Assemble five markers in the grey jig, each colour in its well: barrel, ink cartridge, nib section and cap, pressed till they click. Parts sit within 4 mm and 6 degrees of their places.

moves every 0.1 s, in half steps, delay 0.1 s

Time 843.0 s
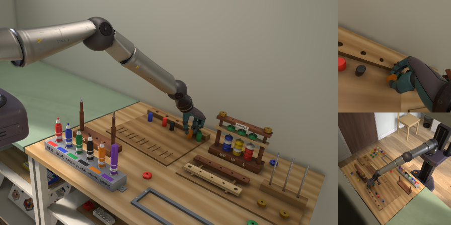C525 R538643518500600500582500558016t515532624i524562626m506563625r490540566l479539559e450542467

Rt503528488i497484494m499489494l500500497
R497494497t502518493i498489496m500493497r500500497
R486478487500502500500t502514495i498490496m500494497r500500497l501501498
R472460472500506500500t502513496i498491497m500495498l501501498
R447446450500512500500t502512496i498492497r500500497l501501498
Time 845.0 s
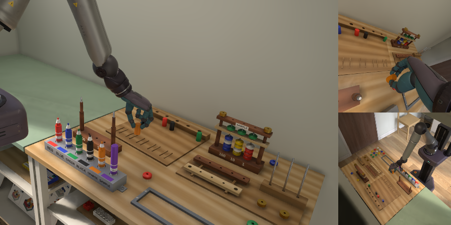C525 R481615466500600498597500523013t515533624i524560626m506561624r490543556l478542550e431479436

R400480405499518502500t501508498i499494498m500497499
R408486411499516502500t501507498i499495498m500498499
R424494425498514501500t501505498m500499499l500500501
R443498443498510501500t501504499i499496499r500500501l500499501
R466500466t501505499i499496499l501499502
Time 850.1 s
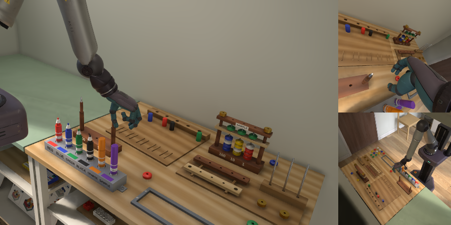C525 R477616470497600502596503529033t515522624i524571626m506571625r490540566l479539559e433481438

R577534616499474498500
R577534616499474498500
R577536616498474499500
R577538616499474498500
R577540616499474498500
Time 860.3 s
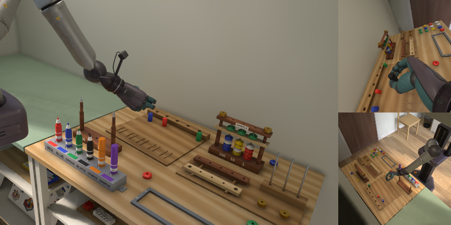C525 R488605498550551570574518435015t515532624i524561625m506562625r490543556l478542551e396501473

R401468392513536480500
R401474392510542483500
R403486393507546486500t502521492i498491497
R407496399503550489500
R413510405500552492500t502520493
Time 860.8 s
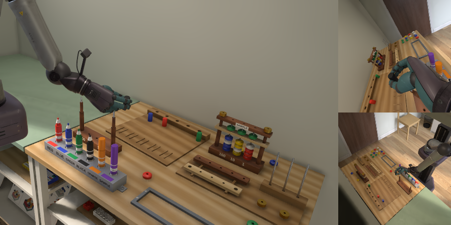C525 R469600477572540556555515418015t515532624i523561625m507562625r490543556l478542551e381497469

R419520412496552493500t502521493i499490497
R426530423493552496500t502521492
R430540430491552496500e498534525
R438546438489552499500e506544531
R444554445487552499500t501520493
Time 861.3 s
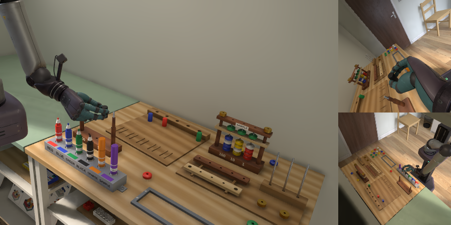C525 R454605461588539526525509404015t515532624i524562625m507563625r490543556l478542551e379501471

R455554454486548502500
R464550464486542502500
R477538475490530501500
hold
Rt502519494i498491497
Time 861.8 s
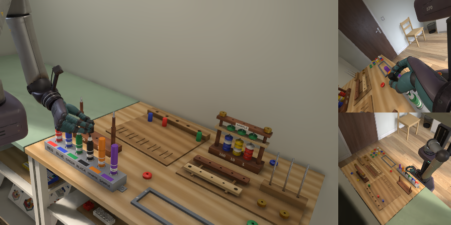C525 R447614453592540500500500400015t515532624i524562625m507563625r490543556l478542551e383510477

R499502496
hold
hold
Rt502518493m499492497
hold
R502500499
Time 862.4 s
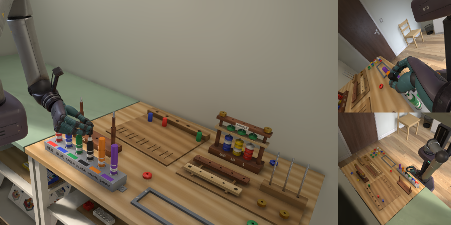C525 R447614453592540499499500400015t515532624i523562625m506562625r490543556l478542551e383510477

Rt502521492i499490496m500491496
Rt502524491i499488496m500489496
Rt502525490m500489495
Ri498488496m499488495
hold
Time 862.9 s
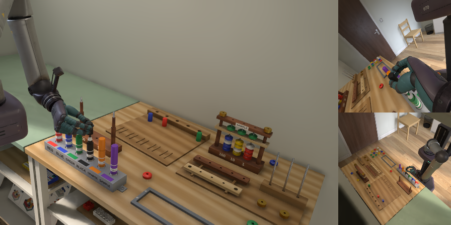C525 R447614453592540499499500400015t515532624i524561625m507563625r490543556l478542551e383511478

Rt502524491m499489495
R501502498t502523491i498489496
R503508497497500503500t502522492m500490496
R505516495495500503500t502521492
R505526495m499491496
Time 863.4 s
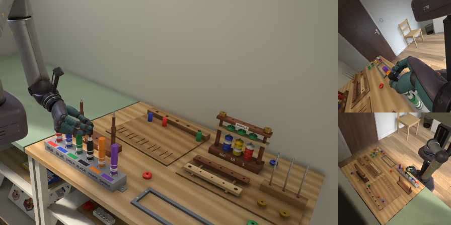C525 R447615453591540499499499400015t515532624i524561625m507562625r490543556l478542551e384512478

R503534495i498490497
R501534498
R499532498
R499522498
R499514496t501513496i499494498m500494498
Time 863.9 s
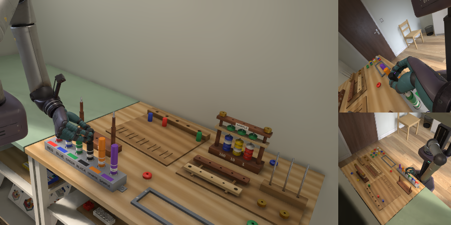C525 R448621453591541498499498400015t515532624i524562625m506562625r490543556l478542551e385518481

Rt500502500i500499500m500499500
R501504498t500498500i500502500m500502500
Rt500497500i500504500m500504500
hold
Rt500498500
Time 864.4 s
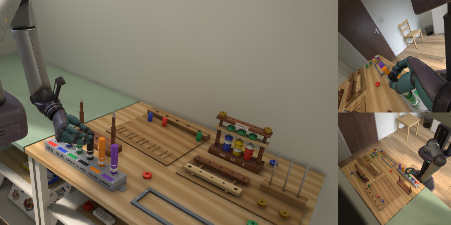C525 R448623453591541498499498400021t515529624i524565625m506565625r490543556l478542551e385519481

R499498498t500498500i500501500r500498503l501498502
Ri500501500r500498506l501498506
Rr500498506l500499504
Rr500500503l500499503
Rr500500502l500500502
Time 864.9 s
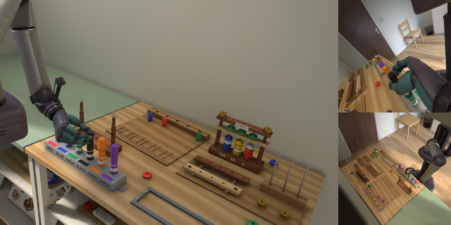C525 R448622453591541498499498400025t515527624i524567625m506567625r490540563l478539557e385519481

Rr500500502
Rr500500502l500500502
Rr500500502
R501498498t500496500i500504500m500504500r500500502l500500502
R501476498r500500502
R501446498498498501500l501500501
R507414512493488504500
R516396531485476506500e491406451
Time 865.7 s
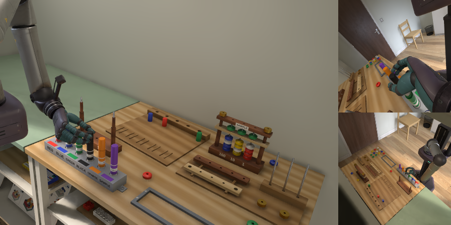C525 R448618453591541498499497400032t515523624i524571625m506570625r490540566l479539560e385512479

R529402556479466508500e492418453
R541422576475460507500e495442464
R547448591473458507500e501470481
R549470597473458507500
R548486595473458507500
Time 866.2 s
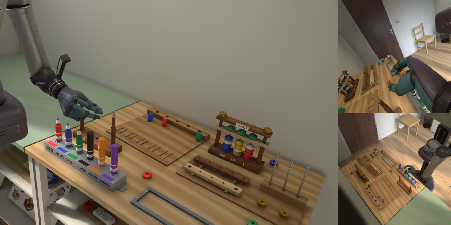C525 R454602467587548513523483404032t515523624i524571625m506571625r490540566l479539560e385501472

R545496591473458507500
R544504586473458509500
R543508584475458509500
R541512578475458509500
R541514576475458509500
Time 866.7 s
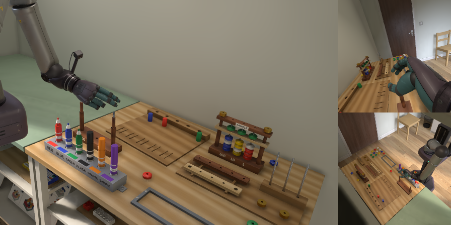C525 R463603486578556527550469419032t515523624i524571625m506571625r490540566l479539560e387502473

R538516573473458509500
R537518571473458509500e511516510
R536520567473456509500
R536522565473456509500
R535522561473458509500
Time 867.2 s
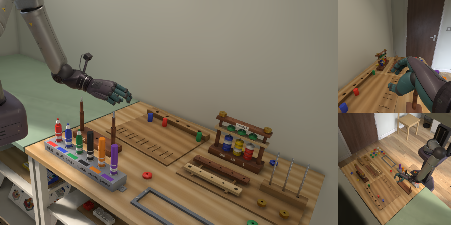C525 R470607501565567536572460444032t515523624i524571625m506571625r490540566l479539560e390505475

R535522561475458509500
R532524560475458509500
R532524560475458509500
R529526556473458509500
R529526554473458509500
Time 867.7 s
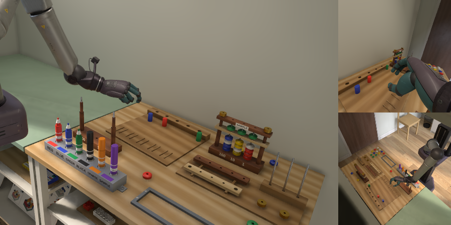C525 R476612514549577540587458474032t515523624i524571625m506571625r490540566l479539560e395507477

R529526554473458509500
R528526552473458509500
R528526552473458509500
R528526551473458509500
R527526549475458509500
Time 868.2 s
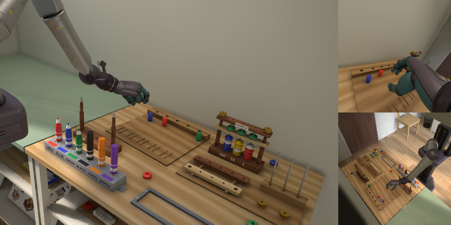C525 R481618525533587536592462508032t515523624i524571625m506571625r490540566l479539560e403509477

R527528547475458509500
R527528547475458509500
R525528547473458509500
R525528547473458509500
R524528545473458509500
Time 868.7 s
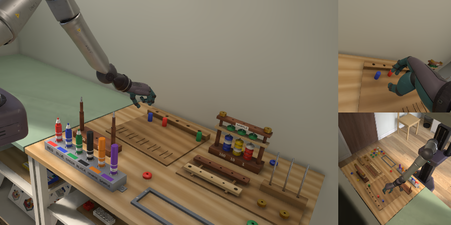C525 R486625535518595527587472540032t515523624i524571625m506571625r490540566l479539560e415512476

R524528543473458509500
R524530543475458509500
R523530541475458509500
R522530542475458509500
R521528540475460509500
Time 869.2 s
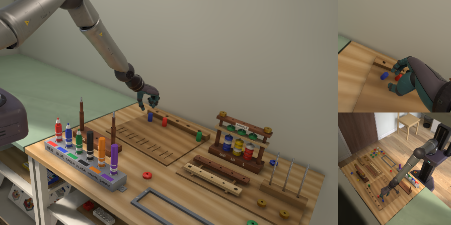C525 R490631544506599512572487568032t515523624i524571625m506571625r490540566l479539560e431518473

R520526538477462508500
R515518527483472507500
hold
hold
hold
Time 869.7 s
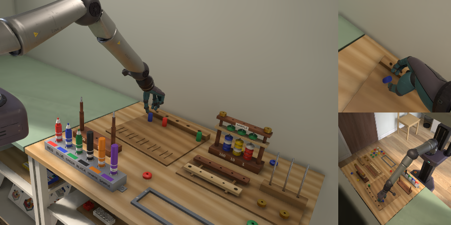C525 R493636549500600500557500582032t515523624i524571625m506571625r490540566l479539560e440526471

hold
R501514498
R502528499t500504500i500495500m500496500
R501538498
R501538498i500495500m500495500
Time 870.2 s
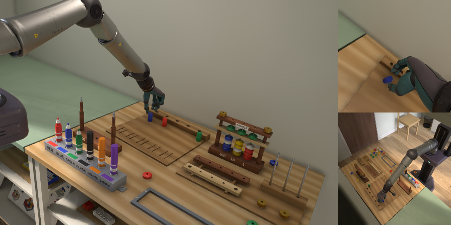C525 R493638549500600500557500582029t515525624i524568625m506569625r490540566l479539560e441529471

R499526498t500503500i500496500m500495500
R499514498i500497500
Rt500503500
Rt500503500i500497500m500497500
Rt500503500
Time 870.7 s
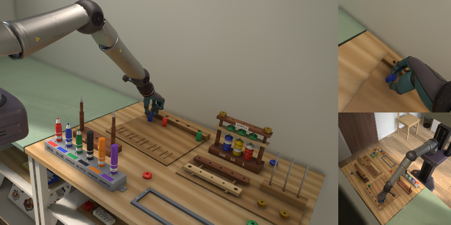C525 R493643549500600500557500582019t515529624i524563625m506563625r490540566l479539560e441532472

Rt500499500i500499500m501500500
Rt501513496i499494498m500494497r500500498l500500499
Rt503526490i498487495m500488494r500500497l500500497
Rt504531487i497485494m499486493
R498496494t503528488r500500497l501501497
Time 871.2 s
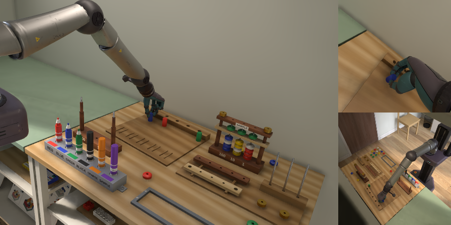C525 R493643549500600500557500582013t515533623i524561625m506560624r490540564l479539558e441532472

R490480484501504502500t503526489i497484494m499487494r500500497
R475460469501508502500t502525490i498485494l501501498
R454444444501516502500t502522491i498486495m500489495r500500497l500500498
R436440422500520500500t502520493i497488496m500490496l500500498
R423442405500524500500t502517494i497489496m500491496r500501497l500500498
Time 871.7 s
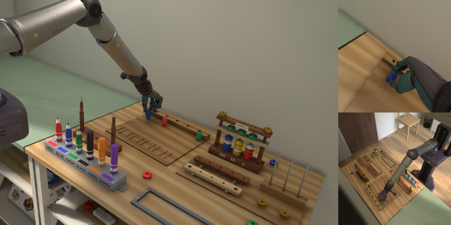C525 R489637544499600500561500579012t515534623i524561625m506560624r490540560l479540554e436520471

R417444398500526500500t501515495i498490497m500492497l500501498
R415446392500526500500t501514496m500493497r500501498
R415448392500526500500t501513496i499491497m500494497l500501498
R415450390501526502500t501513496m500495498r499501499
R413454393501526502500t501512496i498493497r499501499
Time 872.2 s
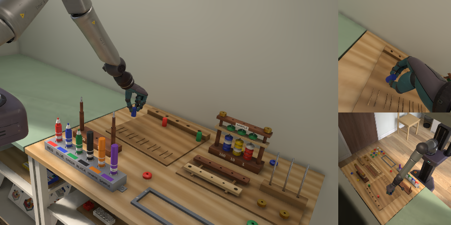C525 R472627525500600501574499568013t515532624i524561625m506560624r490541557l478541551e417500469

R413456391499526502500
R411456391498526501500t501513496i498492498r500501499
R411458391498526501500t501517495i498490497m500493497
R411460391500526500500t502519493i498488496m500492496
R413464391501528502500t501518494i498489496
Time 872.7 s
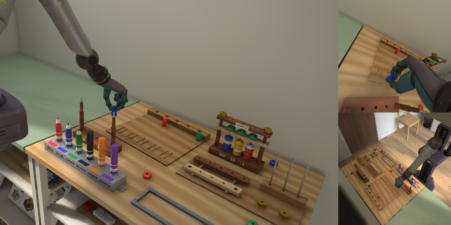C525 R455618504499600501585500553013t515533624i524561625m506560625r490543556l478542551e395488462

R412466389501528502500t501517494m500493497
R410470389499526502500t501516495i499490497
R410474389498526501500t501515495i499491497
R413482393498524501500t501514495m500494497
R420488401500524500500t501513496i498492497m500494498
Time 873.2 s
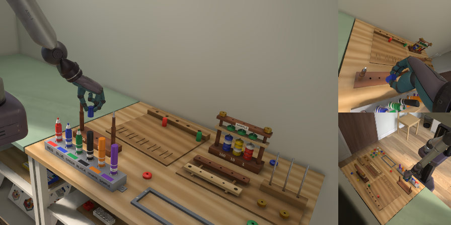C525 R437612483499600502593501537013t515533624i524561625m506560625r490543556l478542551e370483452

R435494418500518500500t501512496m500495498
R452498438500514500500
R471500462
Rt501514496m499494498
Rt501515495i498491497m499494497
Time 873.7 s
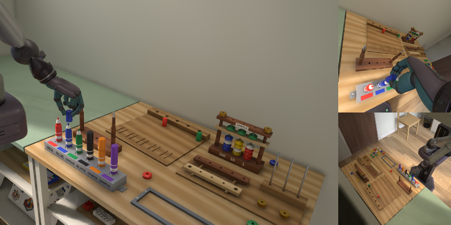C525 R425611469499600502596500527013t515532624i524561625m506560625r490543556l478542551e353486444

hold
hold
R501506498499500496500t502516495
R501516496500500494500t502517495i498490497m500493498
R501526496t502517494m500493497
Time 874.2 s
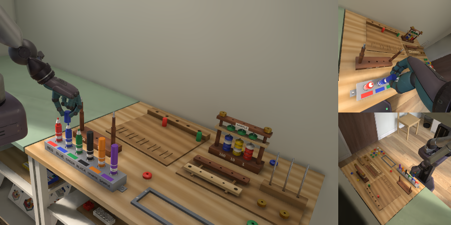C525 R425611469500600502596500526013t515533624i524561625m506560624r490543556l478542551e352487444

R501534498
R504536499t501514495m500494497
R502534499t501512496i498491497
R501526498m500495498
R499516496t501509498i499494498m500496499
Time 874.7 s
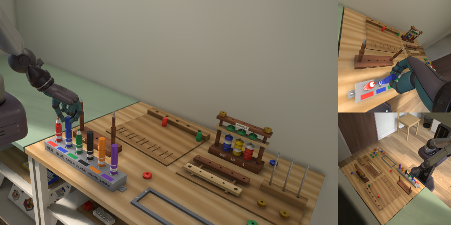C525 R425618469502600502596498526013t515533623i523561625m506560624r490543556l478542551e358490452

R501508498t500503499i500498499m500499499
Rt500499500i500501500m500501500
R501502498t500497500i500503500m500503500
Rt500496500i500505500m500505500
Rm500504500
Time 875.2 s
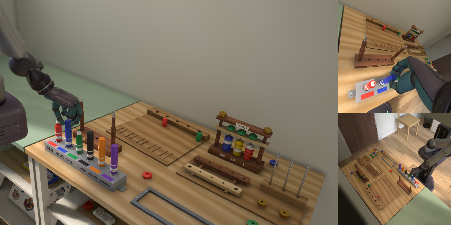C525 R425619469502600502596498526018t515530624i524563625m505562625r490543556l478542551e360490454

Rt500499500i500503500m500503500r500499502l500499501
Rt500499500m500502500r500497503l500498505
Rr500498506l500499504
Rm501502500r500499504l501498504
Rm501501501r500500503l501499504
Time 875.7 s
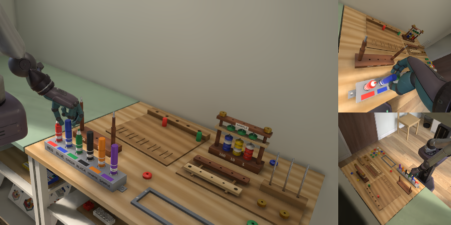C525 R425620469502600502596498526024t515527624i524567625m506566625r490540560l478540555e360490454

Rr500500502l501499504
Rr500500502l500501503
Rr500500502l500500502
Rr500500502l500500501
R504484501499500498500t500496501i500504500m500504500r500500502
R512458507
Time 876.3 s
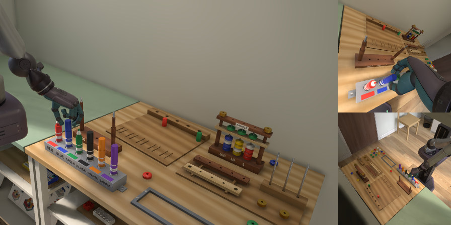C525 R425620469502600502596498526025t515527624i524567625m506567626r490540565l478539560e359490454

R532442527i500503500
R564446553
R591464577501500502500
R611486590
R616502595
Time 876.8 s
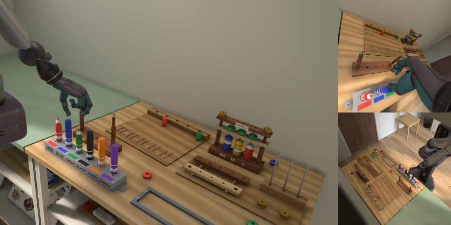C525 R435611477502600502596498526033t514523625i524571625m506571626r490540566l478539560e361489453

R618514595
R616520595500500500500
R616524593
R614528594
R614532594
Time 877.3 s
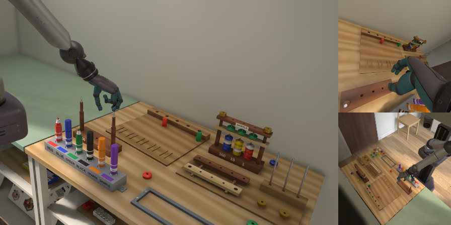C525 R458614497501600501596499526033t514523625i524571625m506571626r490540566l478539560e378499469

R612534594500500500500
R612536592
R612538592
R612540592e570614552
R612544592
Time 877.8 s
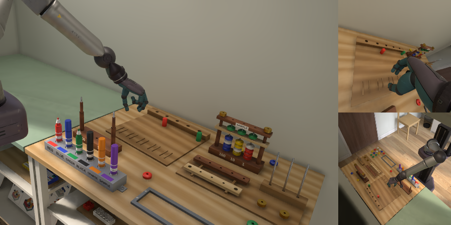C525 R481622516501600500596499526033t514523625i524571625m506571626r490540566l478539560e392517481

R610546593
R607548590501500502500
R601548585
R588546574
R569540558
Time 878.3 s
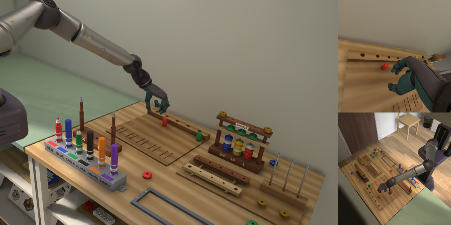C525 R502631534500600499596500526033t514523625i524571625m506571626r490540566l478539560e409541486

R545528538
R524514520
R510504508
hold
R501498498
